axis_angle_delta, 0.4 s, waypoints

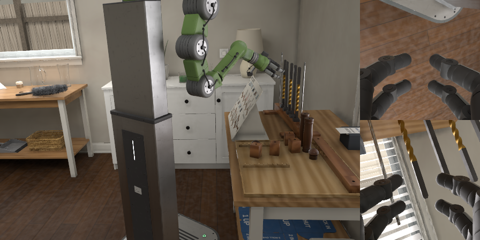R 530 -334 1101, 73 -48 -49, 65 71 29, 38, tips 18 -27 146, 18 27 147, -18 27 147, -18 -27 147. L 75 288 607, -36 -2 -93, -88 -33 34, 20, tips 18 18 146, 18 -18 146, -18 -18 146, -18 18 146. Base. Camera -1015 -1013 1402, 71 63 -31, 64 -76 -5

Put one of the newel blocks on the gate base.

right position: 0.0 0.0 0.0; gripper: 3.8; thumb: 0.0 0.0 0.0; index: 0.0 0.1 0.0; middle: 0.0 0.0 0.0; ring: 0.0 0.0 0.0
left position: 0.0 0.0 0.0; rotation: 0.38 0.92 -0.07 0.1; thumb: 0.0 0.0 0.0; index: 0.0 0.0 0.0; middle: 0.0 0.0 0.0; ring: 0.0 0.0 0.0
base: 0.1 0.1 -11.9
